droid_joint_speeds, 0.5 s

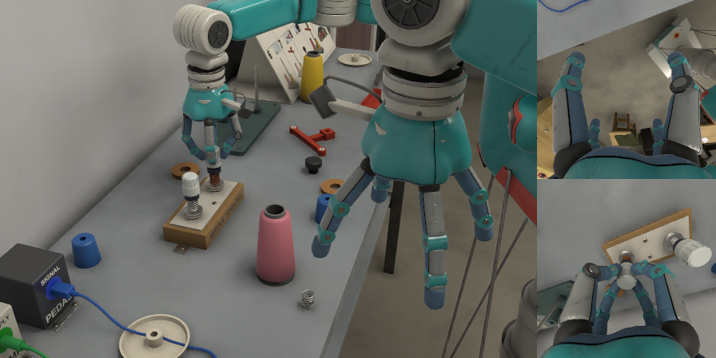R joints 93 39 -76 61 96 -90 45, 595 -193 107, -1 0 -100, 100 -8 -1, 20, tips 0 -17 123, 17 0 123, 0 17 123, -17 0 123. L joints 108 76 -75 98 -65 103 -41, 445 304 283, 0 0 -100, 0 -100 0, 126, tips 0 73 123, 73 0 123, 0 -73 123, -73 0 123. Torso joints 338. Base. Camera 612 698 599, -11 -84 -52, -99 13 -1

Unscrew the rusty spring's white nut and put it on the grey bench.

[-0.02, -0.01, 0.05, 0.00, -0.04, -0.03, -2.08, 0.96, 0.000, 0.000, 0.000, 0.000, 0.000, 0.000, 0.000, 0.000, 0.000, 0.000, 0.000, 0.000, 0.00, 0.00, 0.00, 0.00, 0.00, 0.00, 0.00, 0.00, 0.000, 0.000, 0.000, 0.000, 0.000, 0.000, 0.000, 0.000, 0.000, 0.000, 0.000, 0.000, 0.001, 0.000, 0.000, 0.000]
